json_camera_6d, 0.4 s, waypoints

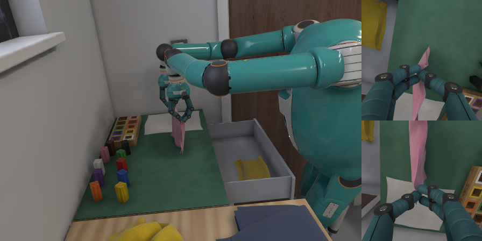R -42 -68 1294, 10 91 41, -96 20 -20, 0, tips 0 -10 143, 12 0 146, -12 1 144. L 1 -9 1141, 10 91 41, -96 20 -21, 0, tips 0 2 144, 12 -10 144, -12 -10 146. Base. Camera 1415, -10 -91 -41
{"right": {"position": [-0.042, -0.068, 1.294], "rotation": [0.266, 0.376, -0.888, -0.959, 0.197, -0.203], "gripper": 0.000, "thumb": [0.000, -0.010, 0.143], "index": [0.012, 0.000, 0.146], "middle": [-0.012, 0.001, 0.144]}, "left": {"position": [0.001, -0.009, 1.141], "rotation": [0.274, 0.371, -0.887, -0.957, 0.200, -0.212], "gripper": 0.000, "thumb": [0.000, 0.002, 0.144], "index": [0.012, -0.010, 0.144], "middle": [-0.012, -0.010, 0.146]}, "base": [0.000, 0.000, 0.000]}

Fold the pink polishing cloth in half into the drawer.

{"right": {"position": [-0.038, -0.071, 1.292], "rotation": [0.266, 0.377, -0.887, -0.960, 0.193, -0.206], "gripper": 0.000, "thumb": [0.000, 0.003, 0.137], "index": [0.012, -0.013, 0.139], "middle": [-0.012, -0.007, 0.140]}, "left": {"position": [0.006, -0.011, 1.140], "rotation": [0.274, 0.374, -0.886, -0.957, 0.193, -0.214], "gripper": 0.000, "thumb": [0.000, -0.012, 0.137], "index": [0.012, -0.003, 0.142], "middle": [-0.012, 0.002, 0.141]}, "base": [-0.085, 0.002, -0.143]}
